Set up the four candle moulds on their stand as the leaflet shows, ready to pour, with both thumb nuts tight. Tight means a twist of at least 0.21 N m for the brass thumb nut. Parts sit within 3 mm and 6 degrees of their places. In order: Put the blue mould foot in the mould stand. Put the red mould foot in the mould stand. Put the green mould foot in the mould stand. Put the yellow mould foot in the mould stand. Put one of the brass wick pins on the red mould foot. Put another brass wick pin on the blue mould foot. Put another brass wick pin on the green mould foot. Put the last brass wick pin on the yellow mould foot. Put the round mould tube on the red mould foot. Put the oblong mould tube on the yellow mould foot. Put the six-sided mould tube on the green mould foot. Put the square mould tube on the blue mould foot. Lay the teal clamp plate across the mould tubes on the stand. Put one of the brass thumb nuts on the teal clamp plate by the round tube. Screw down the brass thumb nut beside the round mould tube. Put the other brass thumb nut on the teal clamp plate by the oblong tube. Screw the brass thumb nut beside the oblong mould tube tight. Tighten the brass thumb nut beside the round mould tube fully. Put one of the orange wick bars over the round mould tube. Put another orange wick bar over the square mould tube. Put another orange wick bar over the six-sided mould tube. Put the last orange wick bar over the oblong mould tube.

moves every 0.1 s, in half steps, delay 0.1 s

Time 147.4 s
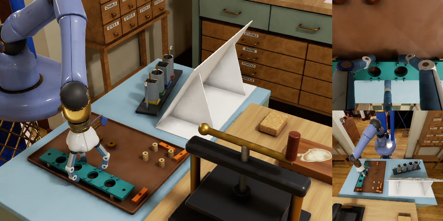C533 R438708486500600500543500410062t500462645i530513644m459524646e426601553

R500496500t500518495i483498495
R500482500i484502496m530480491
R500460502500502500500t500514496i483503496m529478490
R505432513500504500500m529477490
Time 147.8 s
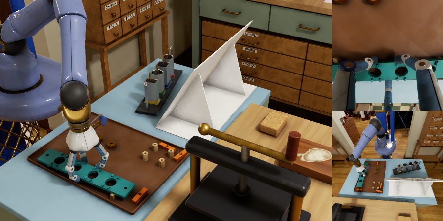C533 R438707486500600500544500410057t500467645i527509644m460526646e425600554

R513412528500508500500t500512496i482503495e485458547
R525412547500516500500e489458563
R533426566500522500500i483505496m530477490
R542448583500526500500
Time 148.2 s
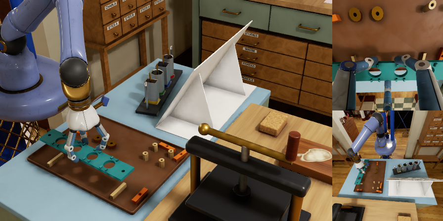C533 R441690491501600500537500407057t500467645i526510644m458525647e422592563

R545466591502530500500
R546478595502532502500t500513496i485494494m534482490
R548480595502530502500e500492574
R548482597502530500500e498496574
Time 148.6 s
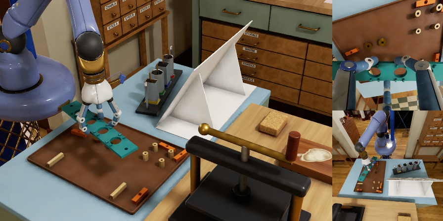C533 R450682510501600500517500401057t500467645i525511644m456524647e420586578

R548482595502532500500i483499494m532480490
R547480593500532502500i482501494m530478490
R546480595500530502500
R546480595502530500500i482502494
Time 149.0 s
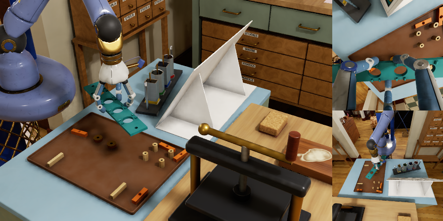C533 R462678533500600500491500400055t500469645i526506643m459525647e419585597

R548482595502530500500
R548482595502532500500i483503495e496514560
R548480595502532500500
R546480595502530500500i483504495m531478490
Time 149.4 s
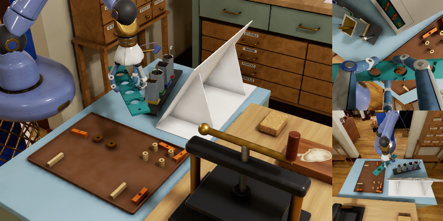C533 R471675551500600500471500404055t500469645i525507643m458525647e417586607

R547480593502530500500
R548482595500532500500
R548482595500532502500e503526547
R546480595502530500500i483504495m532479489e506528541
